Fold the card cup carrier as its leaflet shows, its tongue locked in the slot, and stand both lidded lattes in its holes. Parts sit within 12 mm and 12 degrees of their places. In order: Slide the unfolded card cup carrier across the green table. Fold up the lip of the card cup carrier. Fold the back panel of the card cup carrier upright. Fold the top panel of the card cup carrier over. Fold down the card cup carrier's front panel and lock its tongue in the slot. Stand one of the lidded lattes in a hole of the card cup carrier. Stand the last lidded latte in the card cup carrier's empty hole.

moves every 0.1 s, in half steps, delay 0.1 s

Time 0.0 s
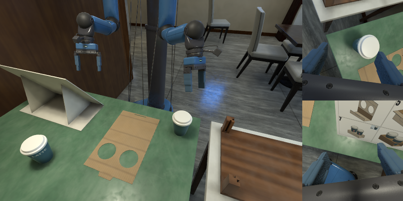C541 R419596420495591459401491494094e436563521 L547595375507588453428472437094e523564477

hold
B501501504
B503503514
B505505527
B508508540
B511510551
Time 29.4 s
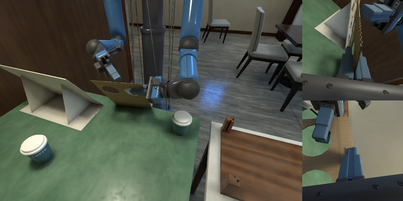C541 R469578369555522420493405469000e449581493 L480593372409525532518453586006e547571431

R503500532500500500500
R500506548
R496516556
R494518546
R495516529
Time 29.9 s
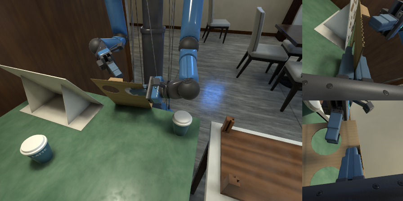C541 R469579378555522420493405469000e451579503 L480593372409524533518453586006e547571431

R499510513
hold
R500500500
hold
hold
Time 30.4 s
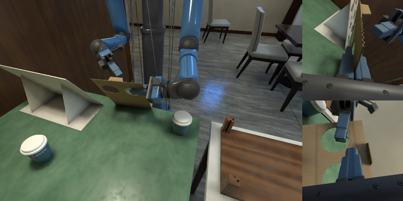C541 R468582382555522420493405469000e453578507 L480593372409524533518453586006e547571431

hold
R494520513510504502500
R487544527522508504500
R483564541533514504500
R480582552541518506500
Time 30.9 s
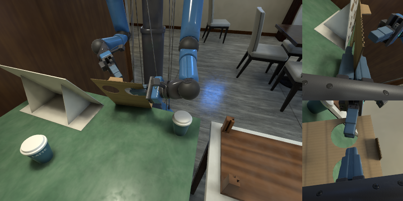C541 R467588386551532421493409459000e454577509 L480593372409524533518453586006e547571431

R477592560548520507500
R473598562549522508500
R472600560551522508500
R472600551549520508500 L500502500
R474592523540516505500
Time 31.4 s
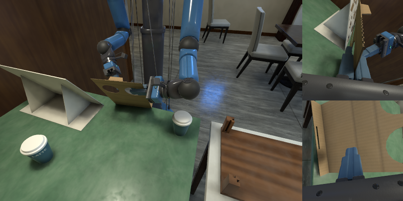C541 R460614402534569435487436425000e454574519 L480593372409524533518453586006e547571431

R478576494529512505500
R485550480516506503500
R490526478505502503500 L498500499499500502500
R494514480 L498504495492500503500
R496512480 L498510490483500503500
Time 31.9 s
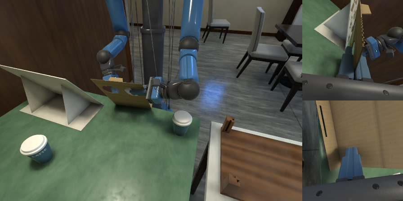C541 R455630400527580447482450415000e452577511 L480593372408524532519454587006e547571431

R496514480500500500500 L499516488479500503500
R496516480 L498520490479500503500
R495520482 L498526495479502503500
R497524483 L498530499479502503500
R497524488 L498536504478502505500
